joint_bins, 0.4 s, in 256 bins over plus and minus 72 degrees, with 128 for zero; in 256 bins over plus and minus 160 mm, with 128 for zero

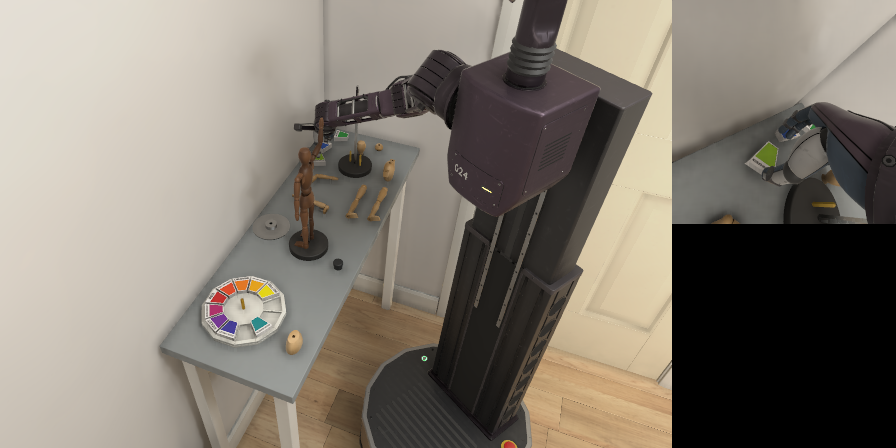R joints -42 40 43 62 21 -53 89, 5 -680 53, 6 -4 -100, -55 -83 0, 50, tips 13 8 105, 20 71 106, 5 71 105, -8 34 55, -18 33 50. Torso joints 822. Base. Camera 757 472 1042, -42 -59 -69, -82 58 0

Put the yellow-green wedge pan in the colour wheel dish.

130 128 127 125 127 130 128 159 128 128 128 128 128 128 128 128 128 128 128 128 128 128 128 128 128 128 128
